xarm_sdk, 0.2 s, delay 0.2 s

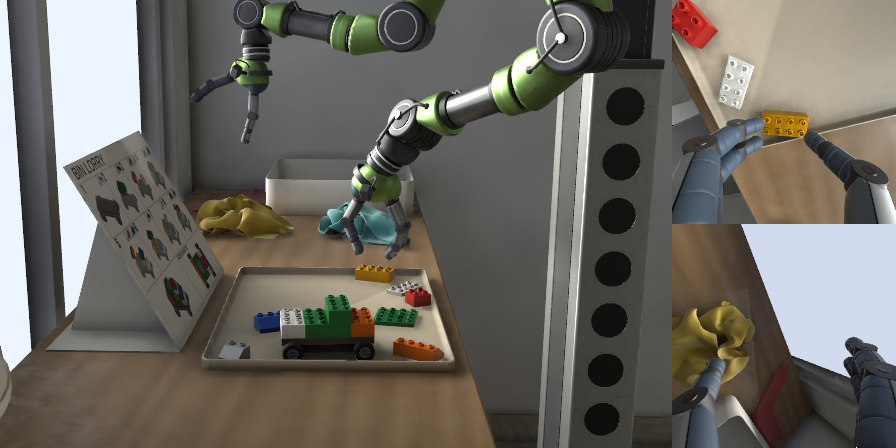R 623 -369 253, 58 -5 -81, 78 -25 57, 126, tips 0 -75 146, 12 74 147, -12 74 147. L 288 57 64, 0 0 -100, 94 -34 0, 44, tips 0 31 146, 12 -30 147, -12 -30 147. Base. Camera 327 1616 453, 2 -98 -22, -100 -2 1
right.set_servo_cartesian([623.3, -368.8, 253.4, 144.7, -6.4, 76.6])
right.set_gripper_position(850)
right.move_thumb(0.0, -74.9, 145.6)
right.move_index(11.5, 73.7, 146.7)
right.move_middle(-11.5, 73.7, 146.7)
left.set_servo_cartesian([288.4, 56.5, 64.1, -180.0, 0.1, 69.9])
left.set_gripper_position(294)
left.move_thumb(0.0, 30.8, 145.6)
left.move_index(11.5, -29.7, 146.9)
left.move_middle(-11.5, -30.3, 146.9)
base.move(0.0, 0.0, 0.0)

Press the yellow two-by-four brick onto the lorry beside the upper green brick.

right.set_servo_cartesian([623.2, -368.7, 253.5, 144.7, -6.4, 76.6])
right.move_index(11.5, 73.6, 146.8)
right.move_middle(-11.5, 73.6, 146.8)
left.set_servo_cartesian([285.9, 55.8, 48.1, -180.0, 0.1, 69.9])
left.set_gripper_position(526)
left.move_thumb(0.0, 48.3, 145.6)
left.move_index(11.5, -47.3, 146.9)
left.move_middle(-11.5, -46.7, 146.9)
base.move(-0.1, 0.2, 0.0)
